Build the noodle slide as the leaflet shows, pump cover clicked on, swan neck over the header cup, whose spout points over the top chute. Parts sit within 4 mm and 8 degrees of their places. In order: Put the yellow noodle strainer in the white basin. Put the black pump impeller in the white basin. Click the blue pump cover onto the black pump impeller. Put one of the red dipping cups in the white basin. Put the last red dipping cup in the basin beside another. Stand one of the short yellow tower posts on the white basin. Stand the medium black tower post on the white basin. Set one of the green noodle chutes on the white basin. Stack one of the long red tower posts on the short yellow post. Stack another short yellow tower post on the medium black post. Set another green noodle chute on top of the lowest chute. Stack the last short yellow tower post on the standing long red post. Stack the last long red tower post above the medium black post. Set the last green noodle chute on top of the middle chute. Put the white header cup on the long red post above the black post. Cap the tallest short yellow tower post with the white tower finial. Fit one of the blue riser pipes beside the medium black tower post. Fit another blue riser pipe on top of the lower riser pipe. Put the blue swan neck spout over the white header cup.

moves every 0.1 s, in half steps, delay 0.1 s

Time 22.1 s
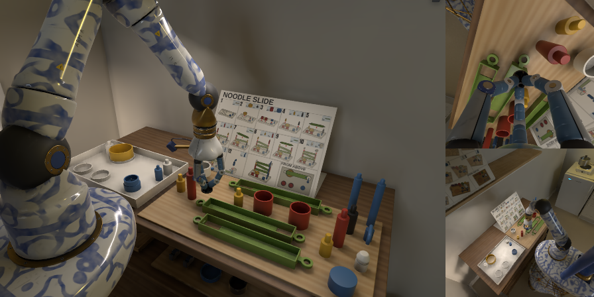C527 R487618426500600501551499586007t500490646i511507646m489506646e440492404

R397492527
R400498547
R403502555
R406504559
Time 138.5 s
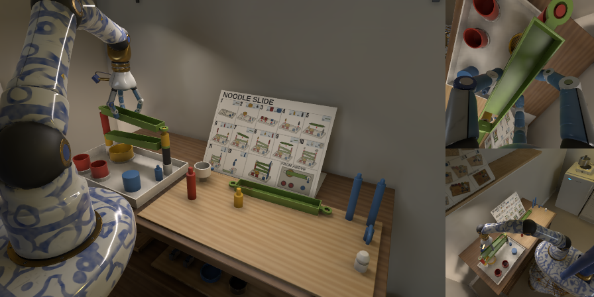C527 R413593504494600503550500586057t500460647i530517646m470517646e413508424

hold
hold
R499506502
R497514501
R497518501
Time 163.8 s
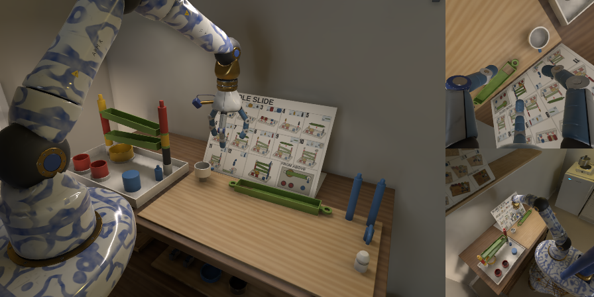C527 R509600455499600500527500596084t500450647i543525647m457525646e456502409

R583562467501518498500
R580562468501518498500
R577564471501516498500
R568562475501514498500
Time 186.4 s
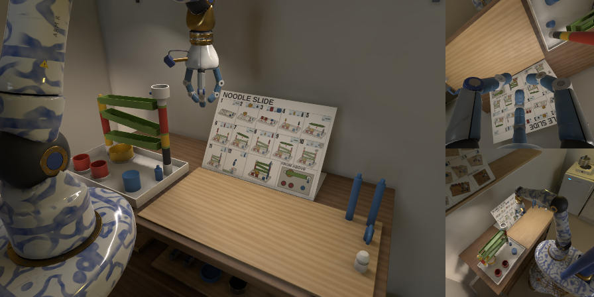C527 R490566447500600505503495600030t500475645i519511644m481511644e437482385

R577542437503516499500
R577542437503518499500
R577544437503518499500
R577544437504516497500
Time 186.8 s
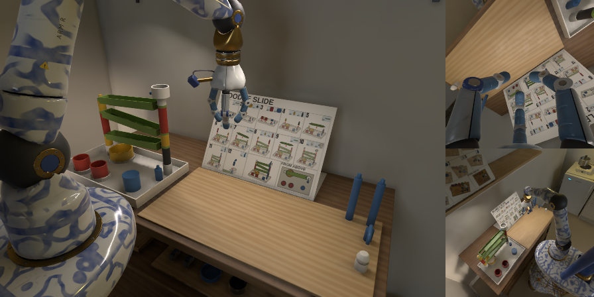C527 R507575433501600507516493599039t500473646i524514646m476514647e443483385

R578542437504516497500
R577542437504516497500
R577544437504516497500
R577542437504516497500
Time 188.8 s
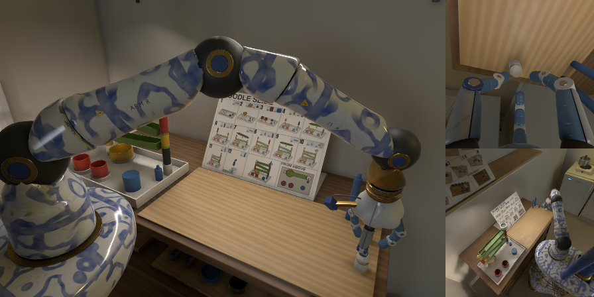C527 R581623371511598515563481575040t500472646i524514647m476514647e499528372

R500500500
hold
R500502500
R497516501
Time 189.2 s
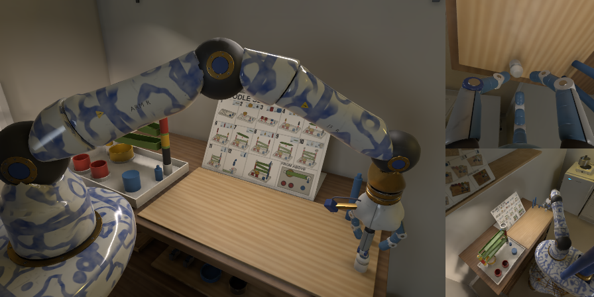C527 R581623371512598515563481575040t500472646i524514647m476514647e500529372

R495534502500502500500
R497544501
R500546500
R500538500
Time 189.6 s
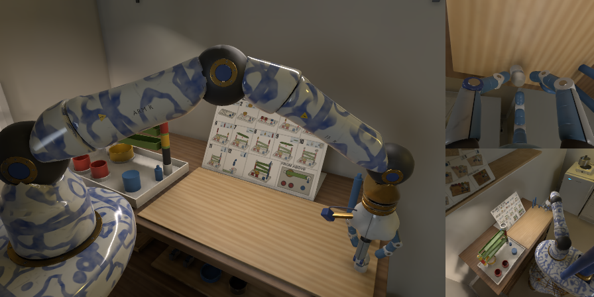C527 R581632371512598515564481575040t500472646i524514647m476514647e501533372

R500528500
R497514501
R500504500
hold
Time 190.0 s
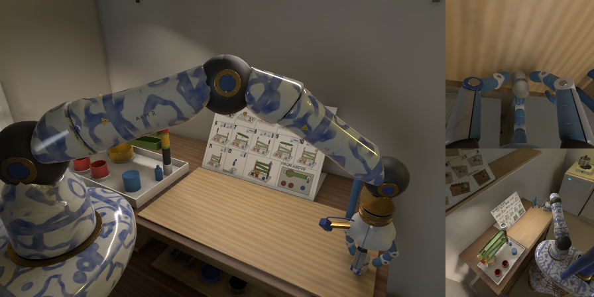C527 R581636371512598515564481575040t500472646i524514647m476514647e502535371

Rt500502500i498498500m502498500
Rt500508500i493496500m507496500
Rt500511500i490494500m510494500
Rt500502500i498499499m502499499
Rt500506498i491495496m509495496
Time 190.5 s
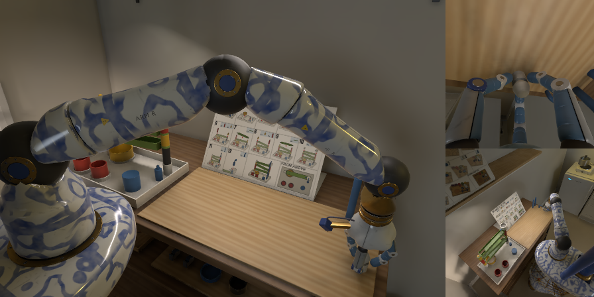C527 R581635371512598515564481575026t500479646i519511647m481511647e502535371

Rt500511494i484491491m516491491
Rt500515493i480488489m520489489
Ri481489489
hold
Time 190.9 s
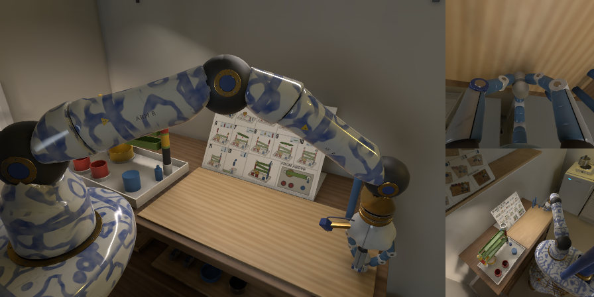C527 R581635371512598515564481575021t500481645i516509646m483509646e502535371

hold
R500480500i481490490
R496460495
R481450472
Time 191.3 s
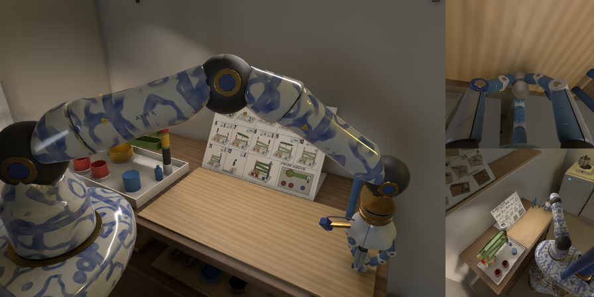C527 R581634371512598515564481575021t500481646i516509645m484509645e502534371

R463452451
R437456464500498500500e462422495
R414458495500494500500e449414511
R406464527499494502500
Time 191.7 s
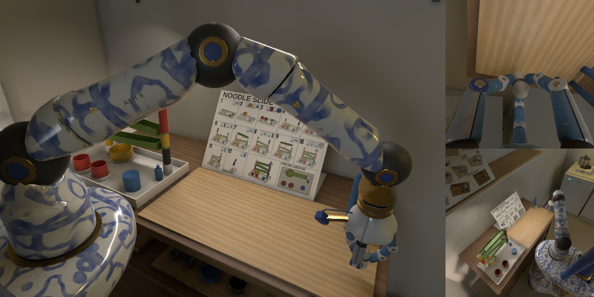C527 R571623365513598515563480575021t500481646i516509646m484509645e493516370

R407468548498494504500
R409472560498492504500
R412474564498492504500
R412474564498492504500
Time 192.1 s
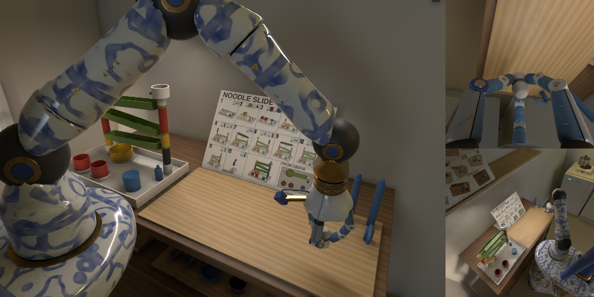C527 R553617373512598515560481578021t500481646i516509646m484509645e483504374

R412474564498492504500
R412474564501494503500
R413474565501494503500
R412474567498492504500
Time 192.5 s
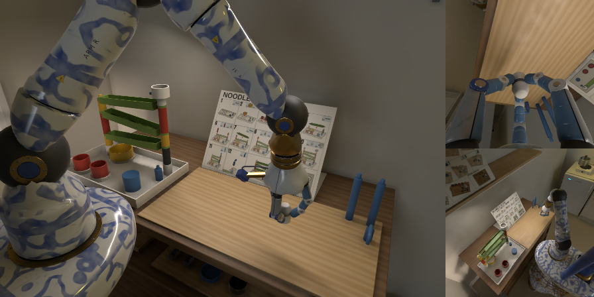C527 R535611387511598515556481581021t500481646i516509646m484509645e469493378

R413474565498492504500
R412474564499492502500
R412474564499492502500
R412474564501494503500
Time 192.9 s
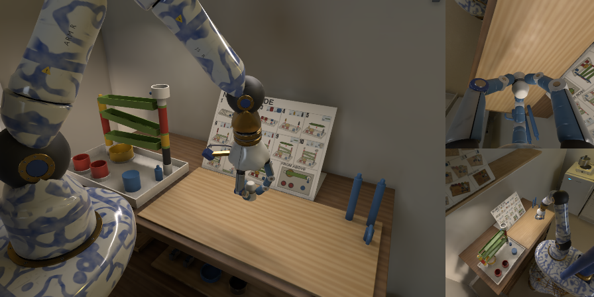C527 R516606401510598515551482584021t500481646i516509646m484509645e454486380

R413474565500494504500
R414474563498492504500
R414474563499492502500
R414474563499494502500
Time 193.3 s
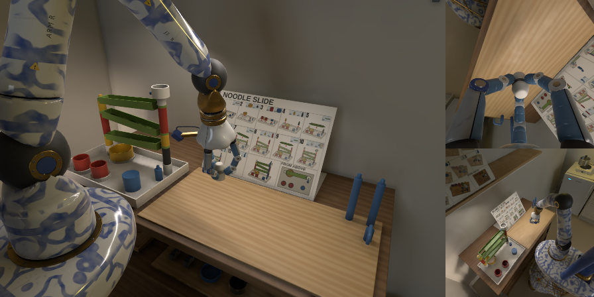C527 R497600415508599515547483587021t500481646i516509646m484509645e441481378

R413474562499494502500
R414474563499492502500
R413472565501492503500
R413472565501494503500
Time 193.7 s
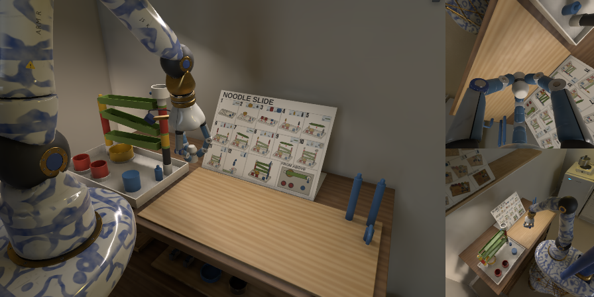C527 R476594430507599514542484589021t500481646i516509646m484509645e431479374

R413474562501494503500
R413474562499492502500
R414474563499492502500
R414474563501492503500
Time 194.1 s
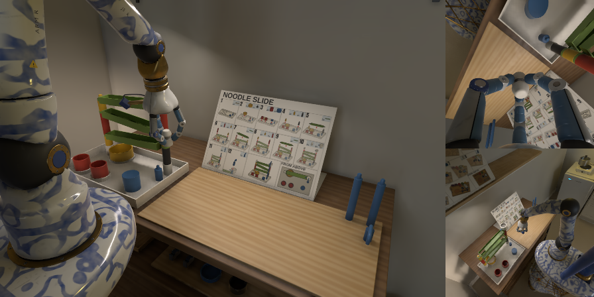C527 R460589443506599514539485591021t500481646i516509646m484509645e428478375

R414474563501492503500
R413476562499494502500
R412476564499494502500
R413474565501492503500e477508535
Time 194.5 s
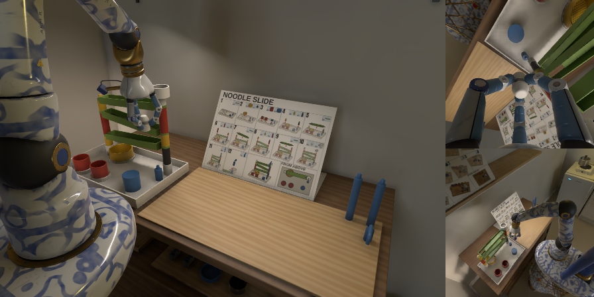C527 R441583456505599514534485593021t500481646i516509646m484509645e425479379

R414474563501492503500
R414474563502492501500
R414474563500494500500
R414474563499494502500
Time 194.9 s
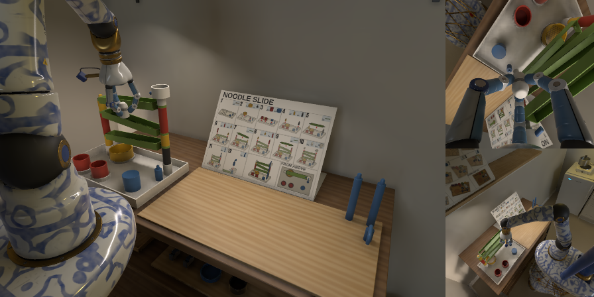C527 R422578470503599514529486595021t500481646i516509646m484509645e420482388

R414476563501492503500
R414476563502492501500
R418476565502494501500
R424480571501494503500
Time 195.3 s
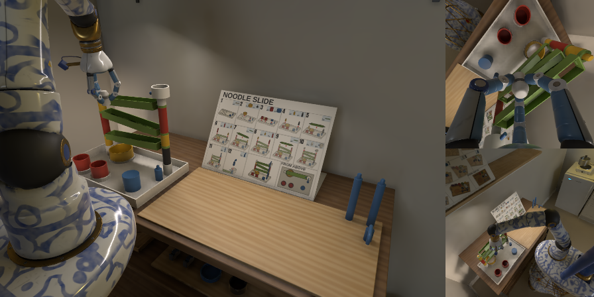C527 R404572484502599513524487596021t500481646i516509646m484509645e414487399

R436486577499494502500
R460496583500494500500
R483506584502496501500
R502512569
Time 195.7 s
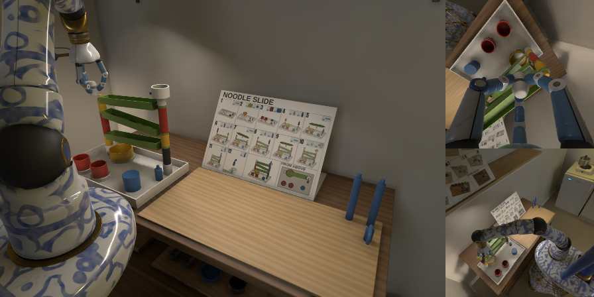C527 R390569503502599512520488597021t500481646i516509646m484509645e407503418

R514512550
R513506527
R507502508
hold
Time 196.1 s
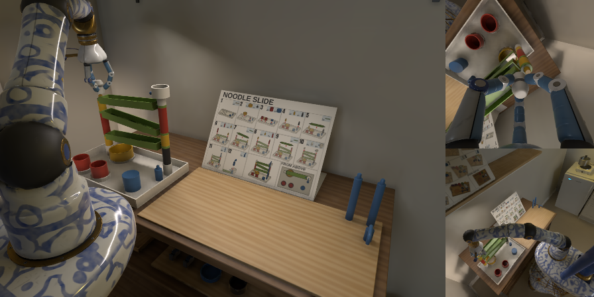C527 R391571512501599512520488597021t500481646i516509646m484509645e407510424

hold
R492496511
R484494521497498501500
R484498521i481491489m519491490
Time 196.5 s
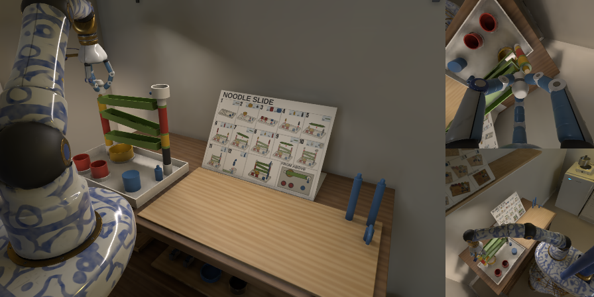C527 R390571513501599513520487597021t500481646i516509646m484509645e407514427

R490506515497500501500
R494508508
R496510503
R499510502
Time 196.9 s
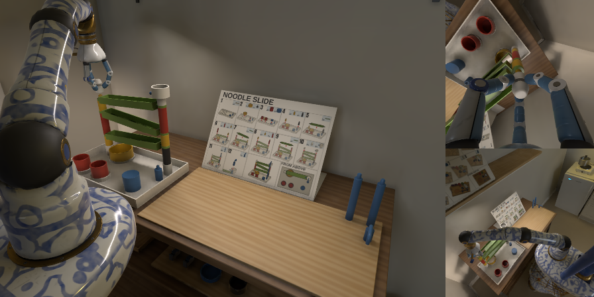C527 R388572516500599511519489598021t500481645i516509646m483509646e406520430

R500510500
R500516500
R500518500
R501510498
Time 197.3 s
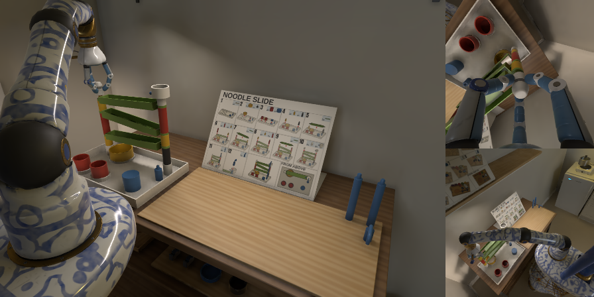C527 R388575516500599511519489598021t500481645i516509646m483509646e405519430

hold
hold
R500500500
hold
R500506500
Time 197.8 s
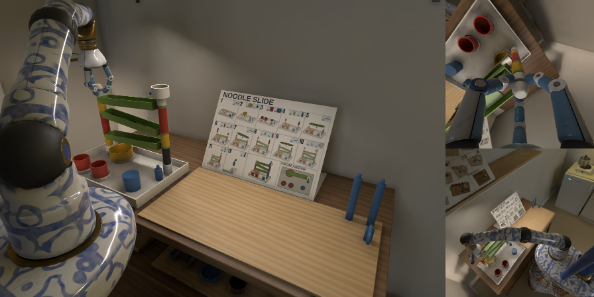C527 R388576516500599511519489598021t500481645i516509646m483509646e406519430

R502510501t500510495i485492492m515493492
Rt500503499i495497498m505498498
R500500500t500499500i501500500m499500500
Rt500499500i501501500m499501500
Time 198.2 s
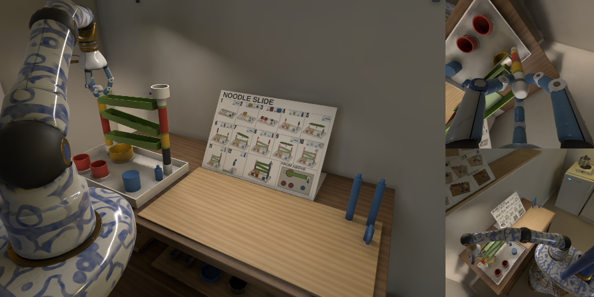C527 R388577516500599511519489598022t500481646i516509646m483509646e406519430

R500498500t500498500i501501500m499501500
Rt500498500i501501500m498501500
Rt500495500i505503500m495503500
Rt500495500i505503500
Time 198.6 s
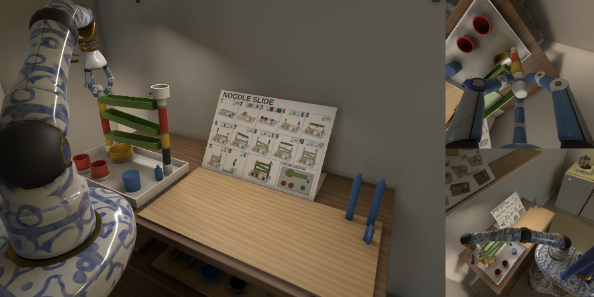C527 R388577516500599511519489598028t500478646i519511646m481511646e406519430

Rt500496500
R501496498t500497500i502502500m498502500
R501476498
R497452496i501501500
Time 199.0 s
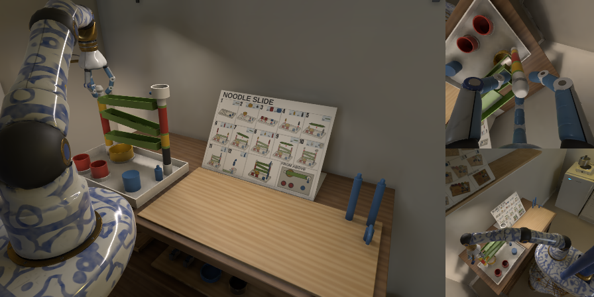C527 R388576516500599511519489598038t500472646i523514646m477513646e406519430

R489430483t500500501m499500501
R482416461t500501501i498499501m501499501
R491410441500504500500t500504500i497498500m503498500
R508416430502506501500t500504498i495497498m505497498
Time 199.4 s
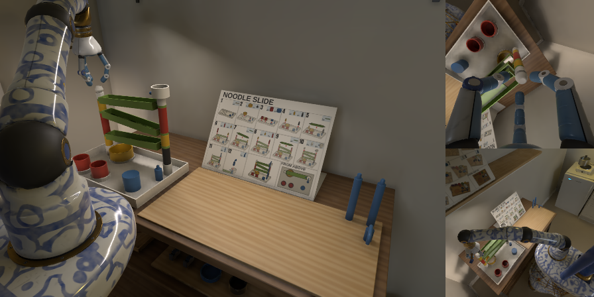C527 R386561511500599511520489597038t500473647i523514647m476514647e405510424

R547440428504512502500t500502500i498499500m502499500
R584466431504518502500t500504499i495497498m505497498
R606488441504520502500t500509497i488493495m512493495
R611500448504520502500t500501500i498499500m502499500
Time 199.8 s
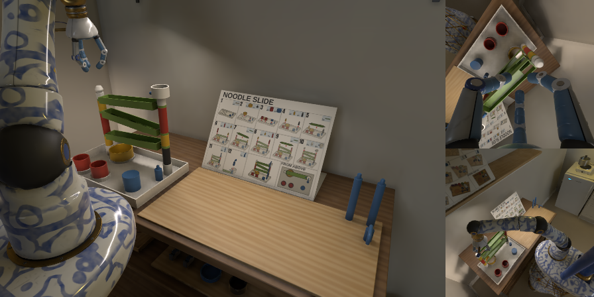C527 R395550497500599514528486595030t500476646i520512646m480511646e411494409

R614504452504520502500t500497502i505503503m496503503
R613506454504520502500m493504503
R614506452503520499500i504502501
R614506452503520499500t500499500
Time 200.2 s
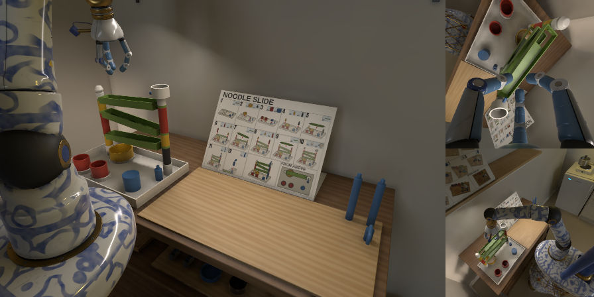C527 R422551485501598518544483588029t500477647i520512647m481511646e421483391

R611506453504520500500
R613506454504520500500
R614506452505520498500
R613506454505520498500
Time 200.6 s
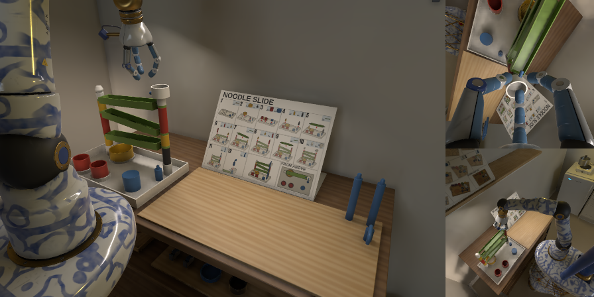C527 R444552476503598521555480581031t500476646i520512646m480512646e425480384

R614504452504522500500
R613506454504522500500
R613506454505520498500
R611506453505520496500
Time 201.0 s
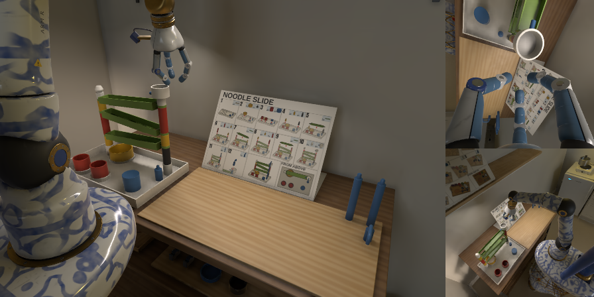C527 R471554465507597525568477570031t500476646i520512646m480512646e430479378

R612506451504520497500
R613508454505520498500
R613506454506520497500
R613506454505520496500
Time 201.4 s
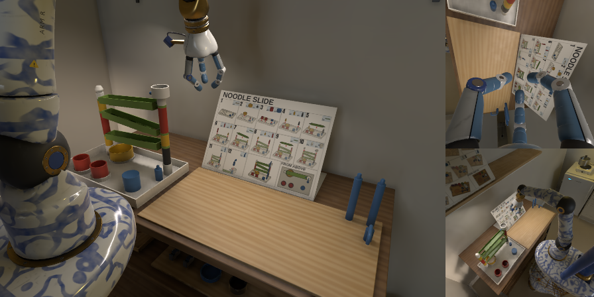C527 R493555455511596527576474559031t500476646i520512646m480512646e433480378

R613506454505520496500
R613506454506522497500
R612506451506522497500e540516528
R614506452505520496500e546522529
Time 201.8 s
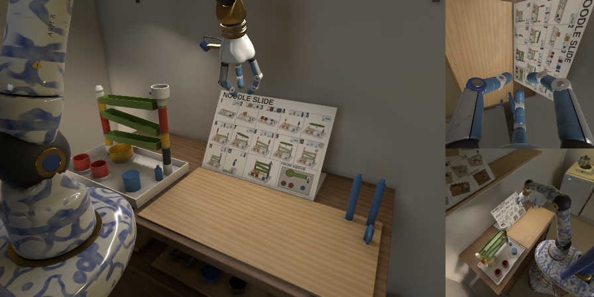C527 R520556444518594529585470544031t500476646i520512646m479512646e443483384

R612506455505520496500
R613508454505520496500
R613506454505520496500
R613506454506520494500
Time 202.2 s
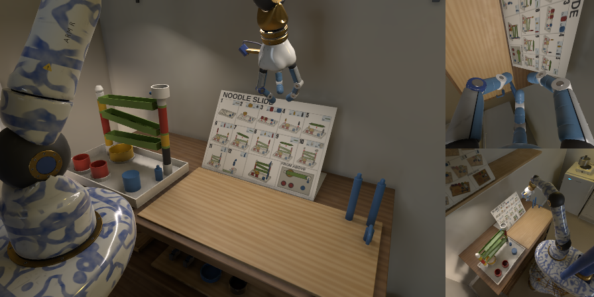C527 R542558435523593529589468532031t500476646i520512646m479512646e452487387

R613508454506522494500
R614506452506522494500
R613506454506520494500
R613508454506520494500
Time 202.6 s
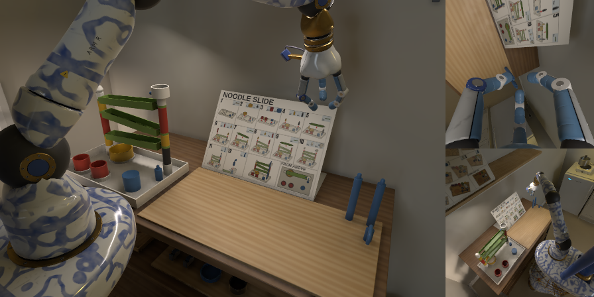C527 R566559424530591528592465517031t500476646i520512646m479512646e468497389

R610514454506520494500
R607524457506520494500
R594542464504518493500
R577562471503514495500
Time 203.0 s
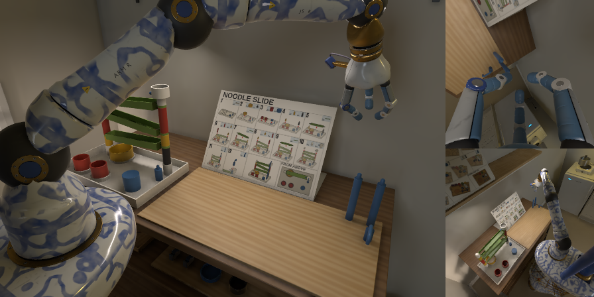C527 R590562414536590526592462503031t500476646i520512646m479512646e487514385

R554578483503510495500
R534588491
R515590497501502498500
R506588501501502498500
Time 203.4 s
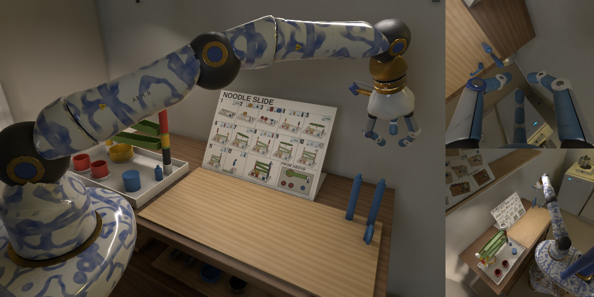C527 R602578409540588524591460495031t500476646i520512646m479512646e497528382

R501578503
R499560502
R497532501
R499510502
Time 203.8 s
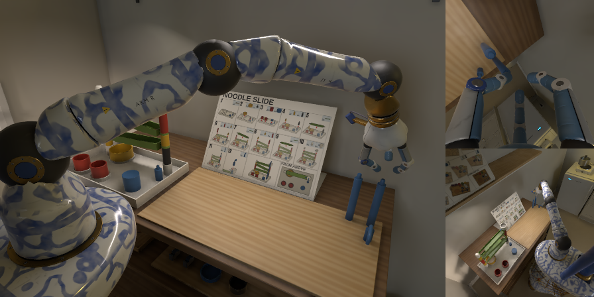C527 R603596409541588524591459495031t500476646i520512646m479512646e497531384

hold
hold
R497514496
R495530493500502500500
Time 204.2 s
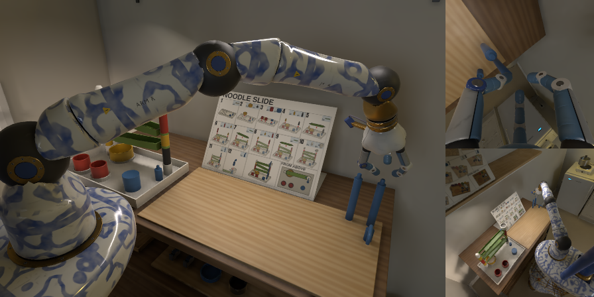C527 R603596409541588524591459495031t500476646i520512646m479512646e497531384

R497546494
R499554497e504520509
R501558498
R499556502
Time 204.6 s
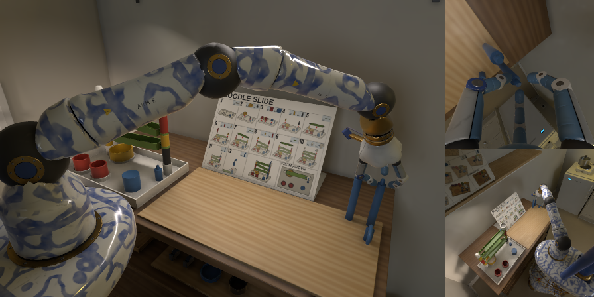C527 R603607408541588523591459494031t500476646i520512646m479512646e498535386

R498552499
R500546500
R500536500
R500524500
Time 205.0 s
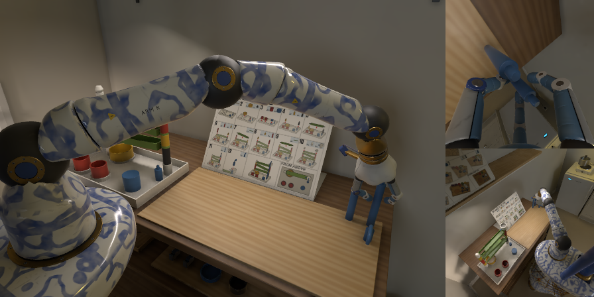C527 R603617408541588523591459494031t500476646i520512646m479512646e499538386

R498514499
hold
hold
Rt500503500i498499500m502499500
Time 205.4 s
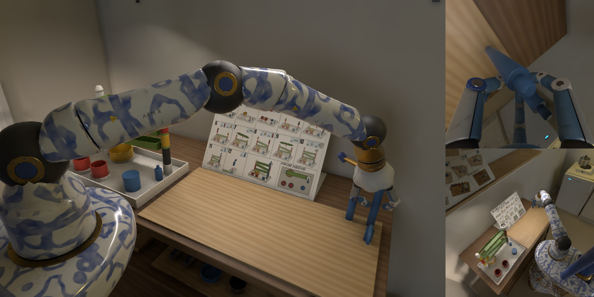C527 R603620408541588523591459494031t500476646i520512646m479512646e500540386

Rt500508500i493496500m507496500
Rt500512500i490494500m510494500
Rt500504500i497498500m503498500
Rt500504497i494496496m507496496
Rt500510494i486492491m514492491
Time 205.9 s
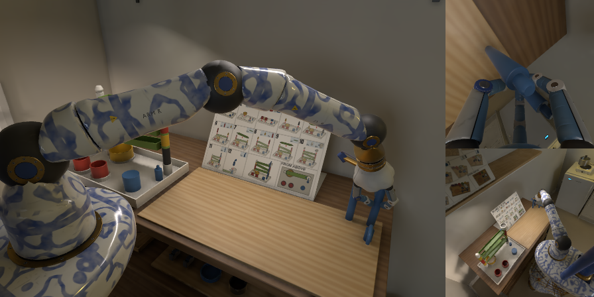C527 R603620408541588524591459494019t500484648i515509648m484509648e500540386

Rt500515491i481489487m520489487
Ri482490489
Rt500514493m518490489
hold
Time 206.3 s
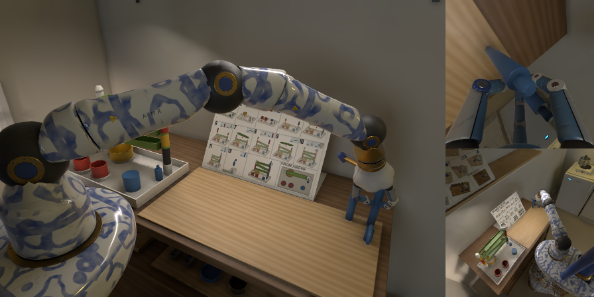C527 R603620408541588523591459494016t500485645i514507645m486508646e500540386

Ri482491490m518489489
R502496501
R502480501
R497460496
R487442477
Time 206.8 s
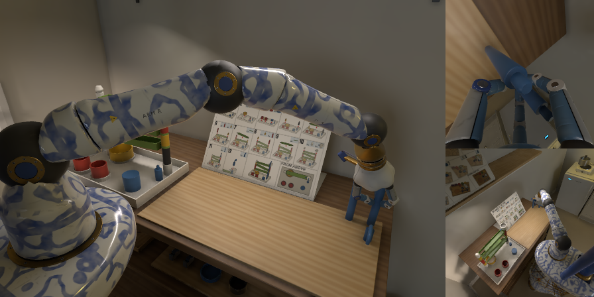C527 R603619408541588523591459494016t500485645i514508646m486508646e500539386

R474434459500498500500
R450436458499494502500
R428444469499486502500
R411460493499478502500
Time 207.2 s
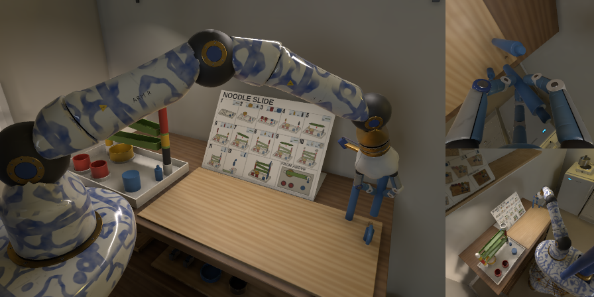C527 R597606401541588524591459496015t500485645i513507645m485508646e494524383

R400478517498474504500
R397490536496470503500
R398496543496468503500e452446502
R400498544498468504500e454454501
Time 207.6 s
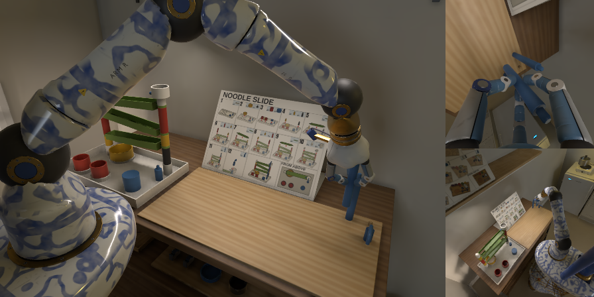C527 R577600404536588530590459512015t500485645i513507645m485508646e483506380

R400500547498468504500
R400500547498468504500
R400498547496468503500
R400498547497468501500
